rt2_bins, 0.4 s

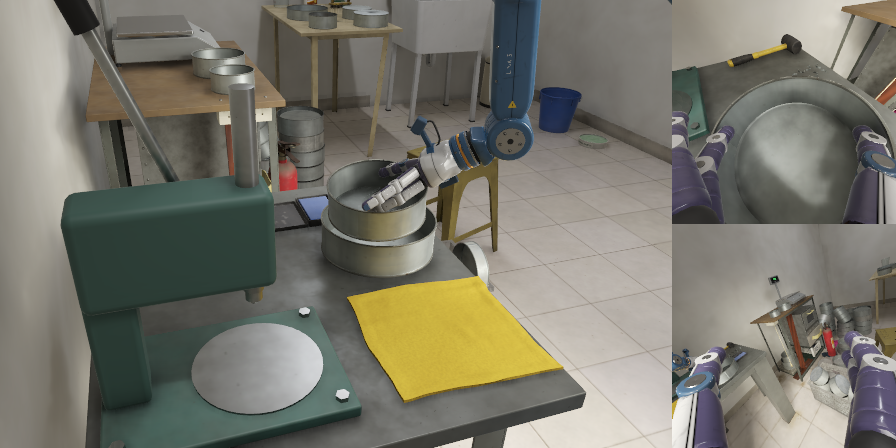R 577 -306 1123, 72 69 -5, 64 -70 -30, 126, tips 0 -75 146, 12 74 147, -12 74 147. L 521 473 944, 43 74 -52, 85 -52 -4, 126, tips 0 84 140, 12 -100 131, -12 -65 149. Camera -305 826 1363, 83 -28 -48, -31 -95 2

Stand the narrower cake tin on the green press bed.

0 128 128 128 128 128 128 0 128 128 128 128 128 128 128 128 128 88 153 126 128 127 181 0 128 128 128 128 128 128 128 128 128
